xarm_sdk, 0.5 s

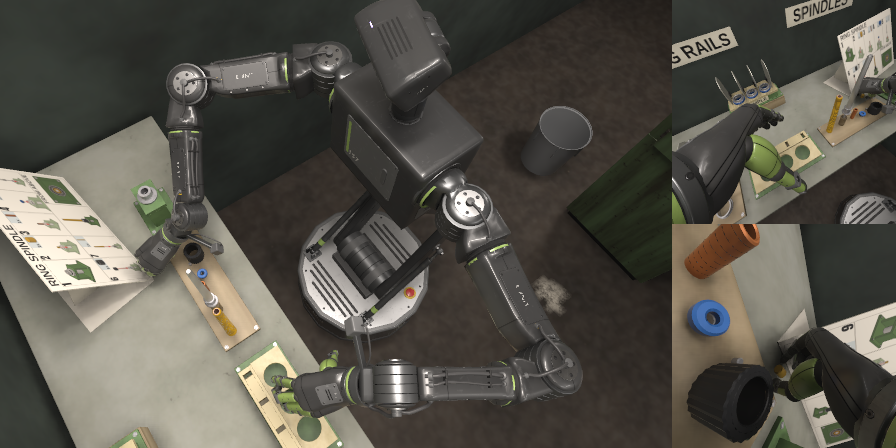R 599 -215 815, 20 -45 -87, 92 40 0, 16, tips 15 25 125, 15 68 126, 6 43 74, -10 40 66, -22 39 60. L 457 268 1090, -8 -43 -90, -98 18 0, 96, tips 15 12 123, 21 -106 124, 4 -106 125, -13 -107 122, -28 -104 102. Base. Camera 513 366 2005, -28 -30 -91, -80 60 5
right.set_servo_cartesian([598.9, -215.2, 814.7, 179.9, 29.5, 113.7])
right.set_gripper_position(138)
right.move_thumb(14.7, 25.3, 124.6)
right.move_index(15.0, 68.4, 125.8)
right.move_middle(6.1, 43.4, 73.9)
right.move_ring(-9.6, 40.3, 66.0)
right.move_little(-21.6, 38.7, 59.7)
left.set_servo_cartesian([457.0, 267.7, 1089.8, 179.9, -26.0, -100.6])
left.set_gripper_position(850)
left.move_thumb(15.1, 12.0, 123.1)
left.move_index(21.1, -105.7, 124.2)
left.move_middle(4.0, -106.2, 125.3)
left.move_ring(-12.5, -106.9, 121.5)
left.move_little(-28.1, -104.4, 102.2)
base.move(0.0, 0.0, 0.0)

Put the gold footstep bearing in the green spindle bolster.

right.set_servo_cartesian([598.9, -215.2, 814.4, 179.9, 29.5, 113.7])
right.set_gripper_position(0)
right.move_thumb(14.8, 35.3, 124.6)
right.move_index(16.1, 54.8, 126.2)
right.move_middle(6.0, 43.6, 74.2)
right.move_ring(-9.6, 40.4, 66.1)
right.move_little(-21.4, 38.6, 59.7)
left.set_servo_cartesian([457.3, 267.5, 1089.7, 180.0, -26.0, -100.6])
